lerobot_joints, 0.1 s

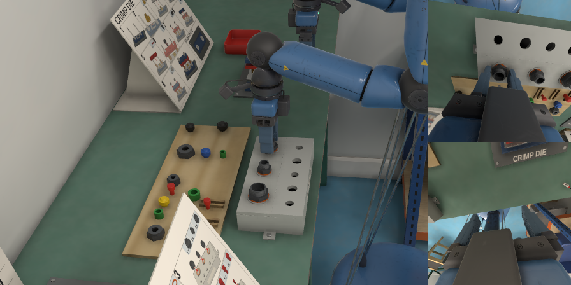R joints -14 -16 130 0 -114 14, 315 -159 130, 0 0 -100, 0 -100 0, 94. L joints -14 -8 111 0 -103 -170, 373 142 62, 0 0 -100, 6 100 0, 39. Torso joints 810. Base. Camera 181 1307 857, 22 -80 -55, -97 -21 -8
{"right_j1.pos": -13.6, "right_j2.pos": -15.8, "right_j3.pos": 130.0, "right_j4.pos": 0.0, "right_j5.pos": -114.2, "right_j6.pos": 13.6, "right_grip.pos": 100, "left_j1.pos": -14.0, "left_j2.pos": -8.3, "left_j3.pos": 110.9, "left_j4.pos": 0.1, "left_j5.pos": -102.6, "left_j6.pos": -169.7, "left_grip.pos": 41, "t1.pos": 810.4, "forward.pos": 0.0, "left.pos": 0.0, "turn_left.pos": 0.0}

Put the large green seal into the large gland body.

{"right_j1.pos": -13.6, "right_j2.pos": -15.8, "right_j3.pos": 130.0, "right_j4.pos": 0.0, "right_j5.pos": -114.2, "right_j6.pos": 13.6, "right_grip.pos": 100, "left_j1.pos": -14.0, "left_j2.pos": -8.3, "left_j3.pos": 111.7, "left_j4.pos": 0.1, "left_j5.pos": -103.5, "left_j6.pos": -169.8, "left_grip.pos": 52, "t1.pos": 810.3, "forward.pos": 0.0, "left.pos": -0.2, "turn_left.pos": 0.0}
